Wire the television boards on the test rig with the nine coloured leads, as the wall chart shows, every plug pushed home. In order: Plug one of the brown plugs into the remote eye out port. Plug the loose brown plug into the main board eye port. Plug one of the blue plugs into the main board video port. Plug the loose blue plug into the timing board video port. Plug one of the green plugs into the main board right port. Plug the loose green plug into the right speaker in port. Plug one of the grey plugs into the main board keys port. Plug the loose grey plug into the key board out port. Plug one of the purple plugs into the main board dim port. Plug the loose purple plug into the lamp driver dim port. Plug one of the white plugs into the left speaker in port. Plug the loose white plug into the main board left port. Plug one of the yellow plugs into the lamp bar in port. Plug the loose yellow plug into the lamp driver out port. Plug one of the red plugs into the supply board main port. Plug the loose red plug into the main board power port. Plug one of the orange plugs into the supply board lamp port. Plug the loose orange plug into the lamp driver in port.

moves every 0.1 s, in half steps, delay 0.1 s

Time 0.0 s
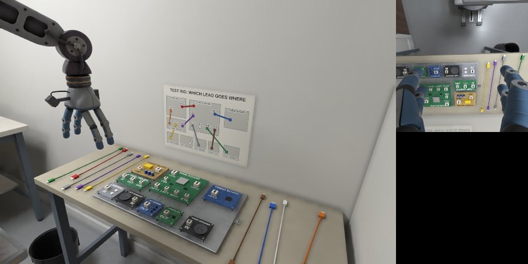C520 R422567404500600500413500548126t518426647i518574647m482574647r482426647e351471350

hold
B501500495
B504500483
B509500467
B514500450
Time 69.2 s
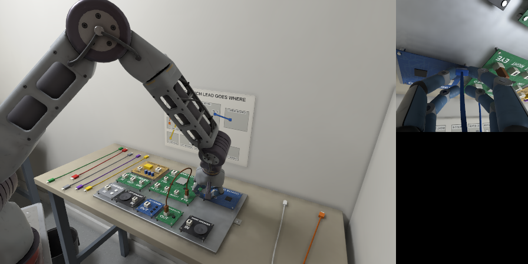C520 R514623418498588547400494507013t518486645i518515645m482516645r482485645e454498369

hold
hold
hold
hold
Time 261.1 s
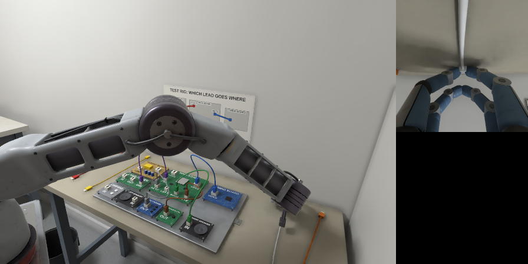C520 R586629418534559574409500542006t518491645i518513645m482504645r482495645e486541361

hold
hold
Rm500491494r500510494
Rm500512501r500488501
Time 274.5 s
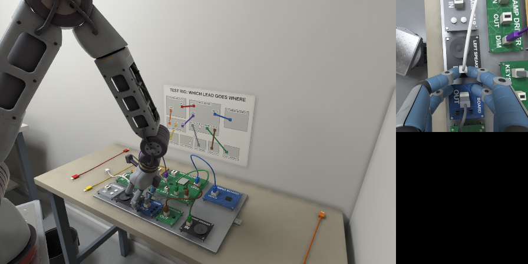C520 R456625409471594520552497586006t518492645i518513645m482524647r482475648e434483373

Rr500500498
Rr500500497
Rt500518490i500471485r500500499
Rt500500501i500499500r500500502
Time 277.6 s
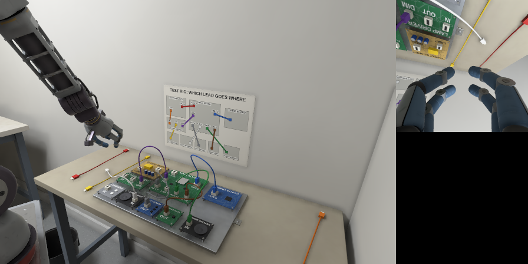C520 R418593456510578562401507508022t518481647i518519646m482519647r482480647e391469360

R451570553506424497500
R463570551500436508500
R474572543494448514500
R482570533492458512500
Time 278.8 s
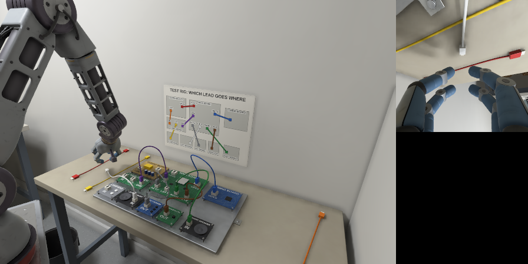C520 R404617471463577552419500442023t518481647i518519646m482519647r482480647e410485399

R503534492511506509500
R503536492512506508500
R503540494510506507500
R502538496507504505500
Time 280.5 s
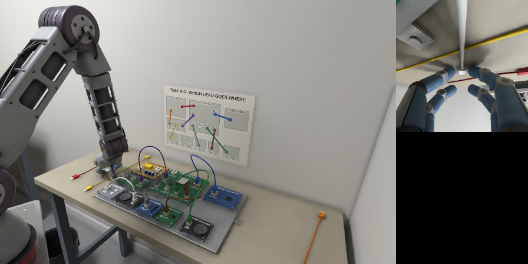C520 R405630469460569561416500446018t518483647i518517646m482517647r482483647e418495409

Rt500506500i500495500m500495500r500506500
Ri500495500m500495500r500506500
Rt501506500m500495500r500506500
R500504500t501501500i500500499m500495500r500506500
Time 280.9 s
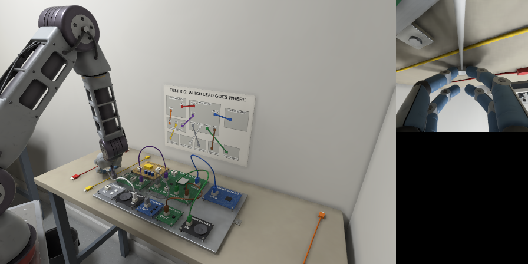C520 R405629469460569561416500446011t518487647i518514647m482511647r482489647e418495409

Rm500495500r500506500
Rm500495500
Rt501516493i500478491m500481490r500520489
Rt501530483i500460476m500464473r500536472
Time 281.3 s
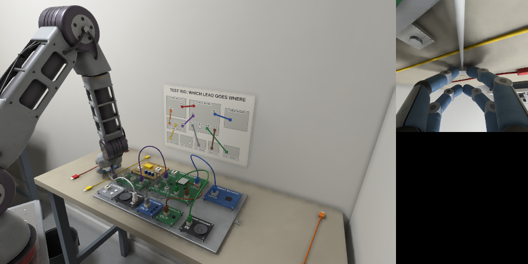C520 R405630469460569561416500446011t518488647i518515646m482507647r482494648e418495409

Rt501539473i500450461m500454457r500546456
Ri500452462m500455459r500545458
hold
Rm500456460r500544459
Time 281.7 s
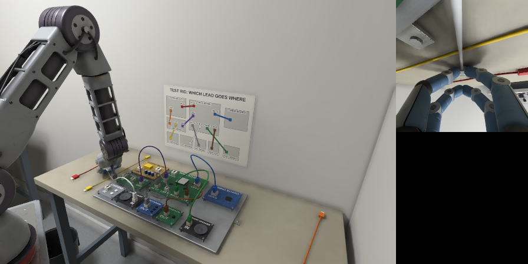C520 R405630469460569561416500446006t518490646i518512645m482505645r482496645e418495409

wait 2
Rm500489493r500511492
Rm500511501r500490500
Rr500489500
Rm500513501r500487501
Rm500514501r500485502
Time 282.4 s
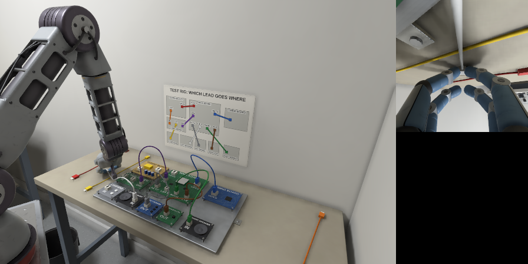C520 R405630469460569561416500446006t518490646i518512645m482513646r482489645e418495409

hold
hold
hold
hold
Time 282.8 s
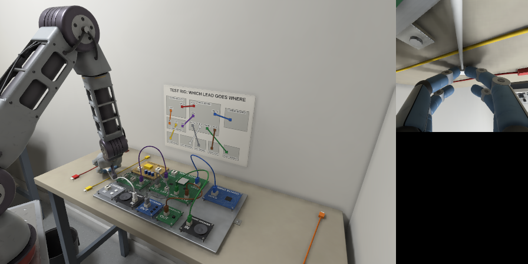C520 R405630469460569561416500446006t518490646i518512645m482524646r482477647e418495409

R503484494500506497500
R507464490502510493500
R515436484503516489500
R524418478504522483500
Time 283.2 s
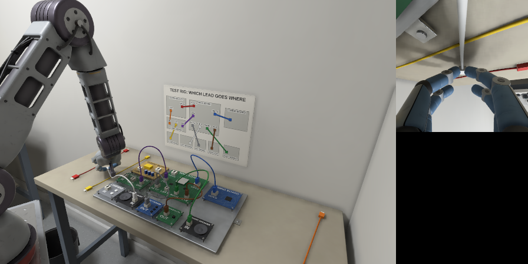C520 R406625468465569563414503450006t519490646i518512645m482525646r482476647e416492406

R539392472505534479500
R554374470507544478500
R572362475508554479500
R582360476509560483500
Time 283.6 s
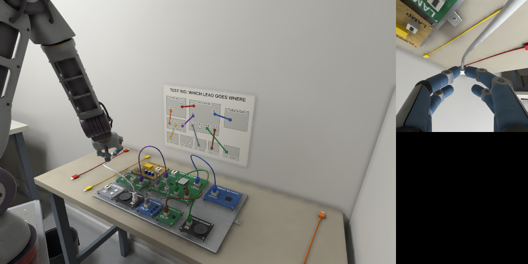C520 R416603463492569572405517473006t519490646i518512645m482525646r482476647e404476384

R585374460506564495500
R580394440502566509500
R573424422498568518500
R563446415496566525500
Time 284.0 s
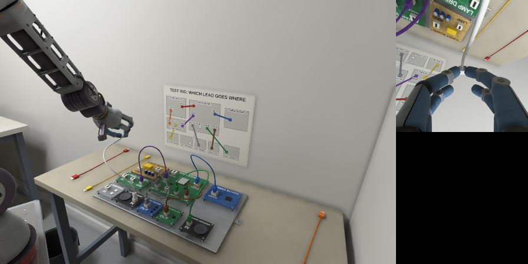C520 R433579454524567570403517516006t519490646i518512645m482525646r482476647e390468354

R564454422496570531500
R578448437497578532500
R584452455496582537500
R584464464496582539500
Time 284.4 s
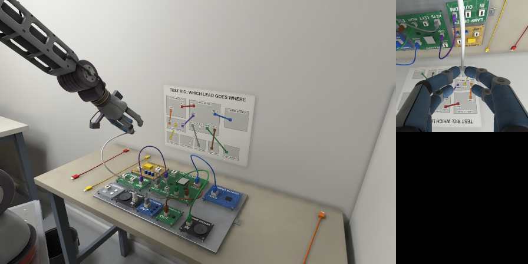C520 R447569439539576552421499561006t519490646i518512645m482525646r482476647e383467340

R576484473497578549500
R570500479496572558500
R564512484500564565500
R560520485506560568500
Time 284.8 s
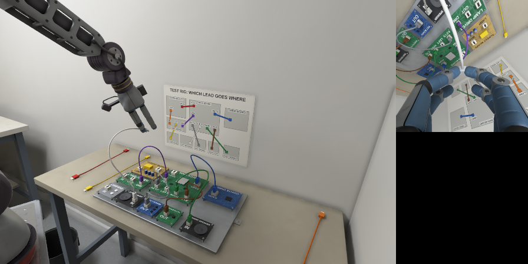C520 R461567433530590531466480592006t519490646i518512645m482525646r482476647e387467347

R557532483508556571500
R557546483507554572500
R553564484506550571500
R547584486503544568500
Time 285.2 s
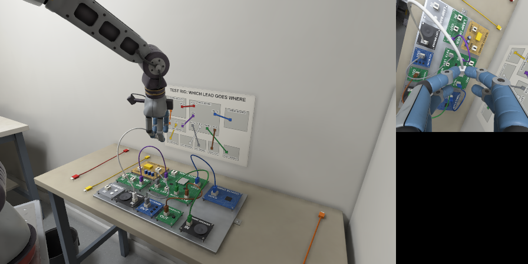C520 R472574430494595530516471594006t519490646i518512645m482525646r482476647e404470360

R536606489498534559500
R524624494491522549500
R513628499489512538500
R508624503490506531500
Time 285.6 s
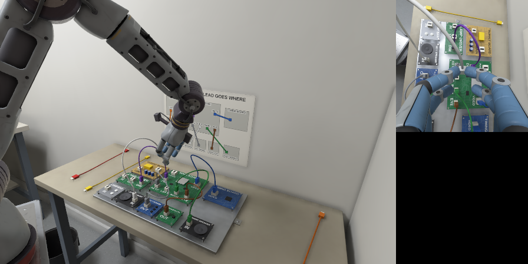C520 R478596428464588531544486589006t519490646i518512645m482525646r482476647e431481371

R504606502493504522500
R504588502494502517500
R503562500495502513500
R503542500497502508500
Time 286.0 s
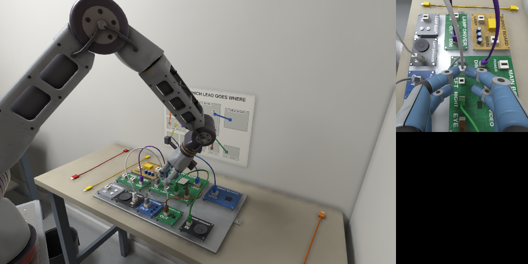C520 R478616428452583528548498588006t519490646i518512645m482525646r482476647e449495379

R501520499
hold
hold
hold
R500500500
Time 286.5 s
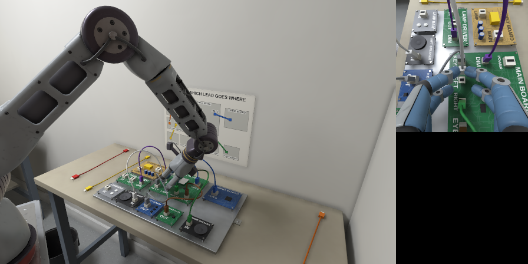C520 R478620428450582528548500587006t519490646i518512645m482525646r482476647e453499381

R506502497500496500500
R510506493500494500500
R513506491500494500500
R510506493500494500500
R507506496
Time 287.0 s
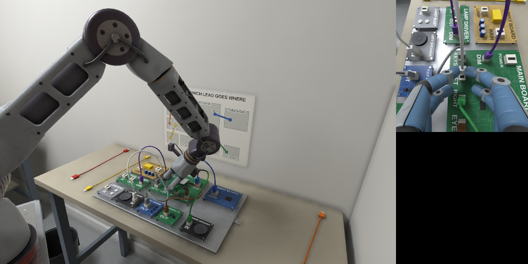C520 R480621427449582526546500589006t519490646i518512645m482525646r482476647e454500381

R503508500
R500508500
R500510500
R500508500497500494500
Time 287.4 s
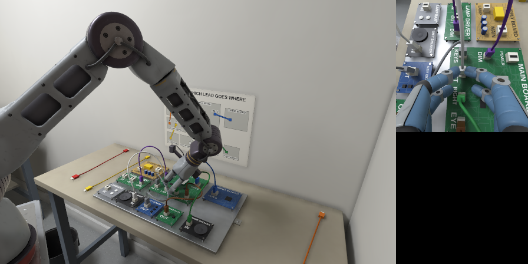C520 R481623427449582525544500590006t519490646i518512645m482525646r482476647e455502381

R500508500495500488500
R500508500491500484500
R501510499489500483500
R500512500489500483500
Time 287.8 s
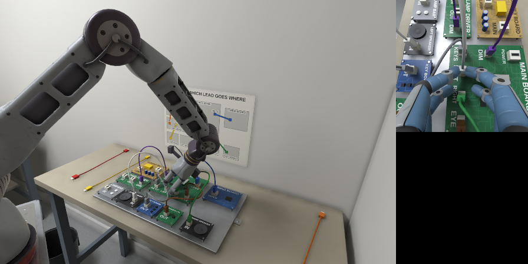C520 R481623426454586523544500590005t520491646i518512645m482525646r482476647e453500382

R501514499491500481500
R500516500491500481500
R499516499491500481500
R499512501
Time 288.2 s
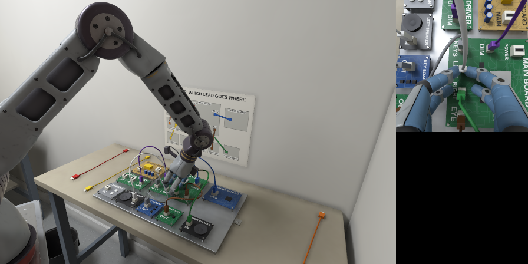C520 R482625426464591518544500590005t520491646i518512645m482525646r482476647e449497383

R499518501
R500522500
R500524500
hold
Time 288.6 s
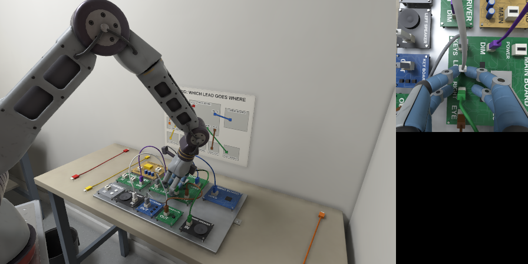C520 R482625426467593516544500590005t520491646i518512645m482525646r482476647e448496383

R499520501
R499510501
R499502501
R499502501
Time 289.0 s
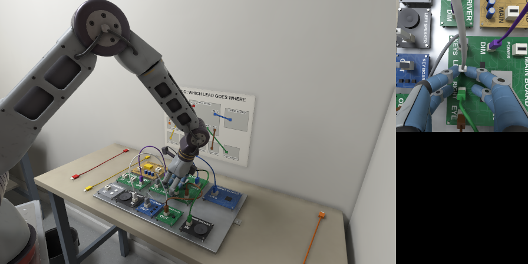C520 R482625426467593516544500590005t520491646i518512645m482525646r482476647e448496383

hold
hold
Rt498501497i500488495m500495500r500504500
Rt498486501i500510502
Rt498485501i500512502r500504500
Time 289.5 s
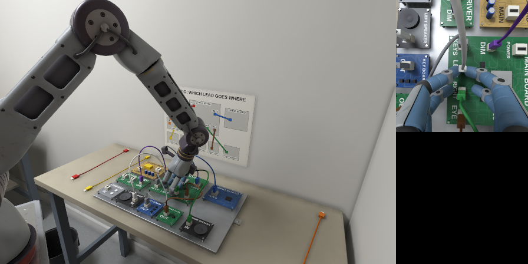C520 R482625426468593516544500590006t520490646i518512645m482524646r482477647e447496383

Rt499486501i500513502
R501490499t500498500i500505501
R509472495t500504500i500499500
R517448492i500496499
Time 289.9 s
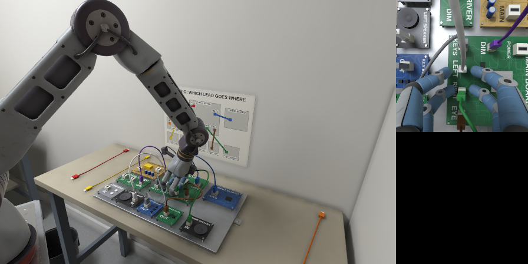C520 R482625426468594515544500590032t518475647i518523647m482520646r482480647e447495383

R525428488
R529402487501498499500i500498500
R533378486503498494500
R524360497508494482500
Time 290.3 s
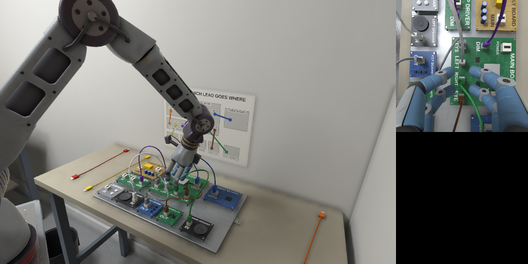C520 R486611424469594516544500590023t518480647i518520646m482520646r482480647e443490378

R508354512514490468500
R483364540523478451500
R460390569529466440500
R442432600530456435500
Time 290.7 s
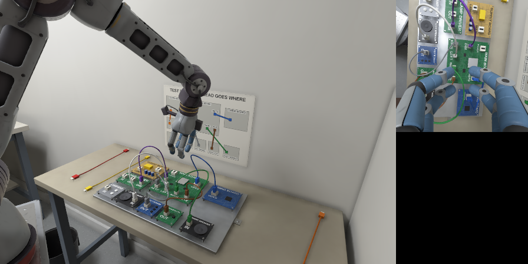C520 R489583427487596523535482592023t518480647i518519647m482520646r482480647e425478369

R432482618527450437500
R427518627521448440500
R425534629518448443500
R424536627515450443500
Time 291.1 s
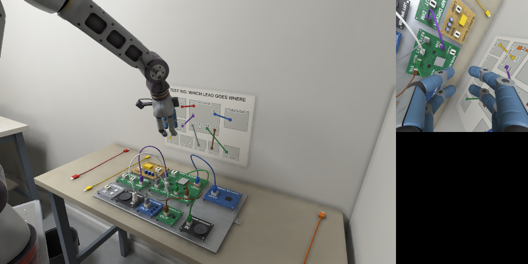C520 R477575449517589542491459591023t518480647i518519647m482520646r482481647e407471366

R424540627512452442500
R423540626512456442500
R424544621511460444500
R426552614508464447500
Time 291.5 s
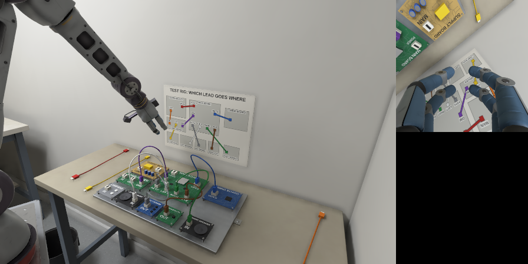C520 R462582475534574558447464577023t518480647i518519647m482520646r482481647e404474376

R433570605503468451500
R445590588500472459500
R458606569496480469500
R471608548492486477500
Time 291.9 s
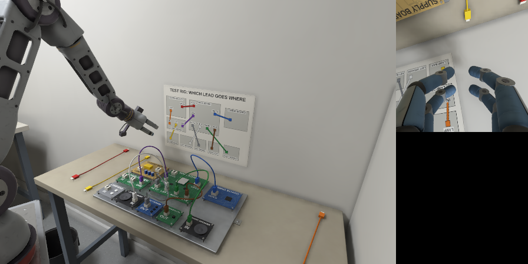C520 R449594496542559569422485561023t518480647i518519647m482520646r482481647e403482397

R480596532491490484500
R489574518493494490500
R492554512495496494500
R495532507
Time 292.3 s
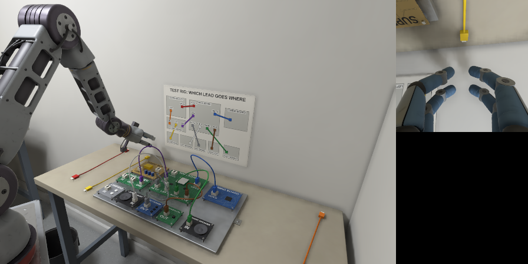C520 R444613503544557569417498555023t518480647i518519647m482520646r482481647e404495414

R498514504
hold
R501500499500500500500
hold
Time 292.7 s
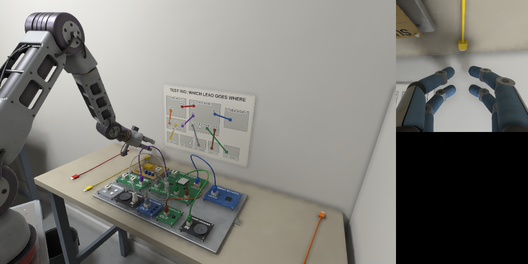C520 R443617504544558569416500554023t518480647i518519647m482520646r482481647e404498417

R499502499t500499500i500502500m500501500r500499500
R497512500499504501500
R494522497496506504500
R494532497494508505500r500499500
R493536495493508507500
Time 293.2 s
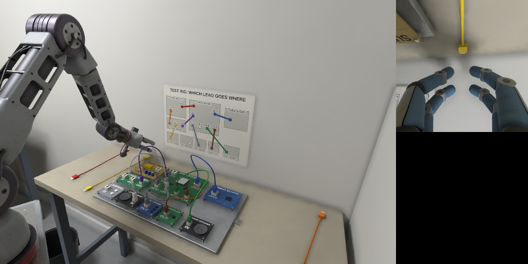C520 R443620504545559567417500556026t518479647i518521647m482521646r482480647e404499418

R494540497493508504500
R496536498
R497528500499502501500
R499518499
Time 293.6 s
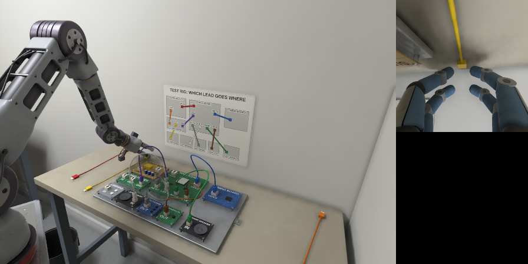C520 R442627503547563562420500560026t518479647i518521647m482521646r482479647e403502422

hold
hold
hold
Rt500504500i500496500m500497500r500504500
Rt500507500i500492500m500493500r500507500
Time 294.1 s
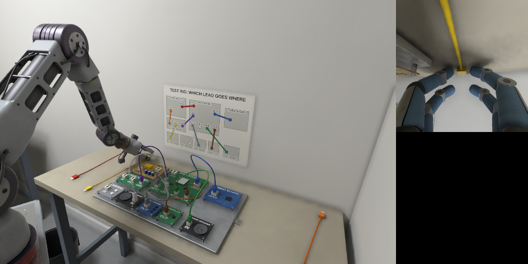C520 R442629503546563562420499560026t518479647i518521647m482521646r482479647e403504424

Rt500505500i500489500m500490500r500510500
Rt500505500i500494500m500495500r500505500
Rt500505500i500494500m500495500r500505500
Rt500509497i500488495m500491496r500510496
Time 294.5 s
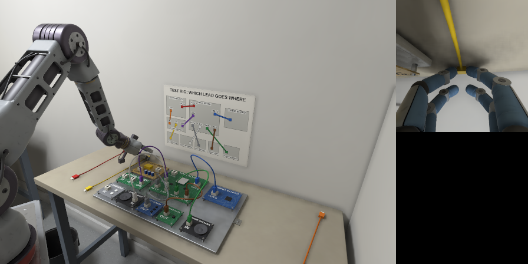C520 R442629503546563562420499560014t518485647i518515647m482513647r482487647e403504424

Rt500521489i500469483m500472485r500528484
Rt500530481i500457469m500462473r500538472
Rt500524486i500464478m500474483r500526483
Rt501516492i500473486m500483491r500517491
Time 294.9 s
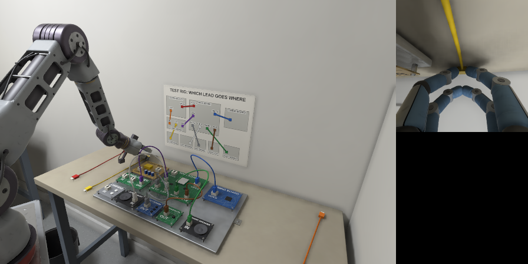C520 R442629503546563562420499560009t518488646i518514647m482505643r482495643e403504424

Rt501509496i500482492m500492497r500508497
hold
Rm500491496r500509496
R501502501t500514494i500479490m500488493r500512493
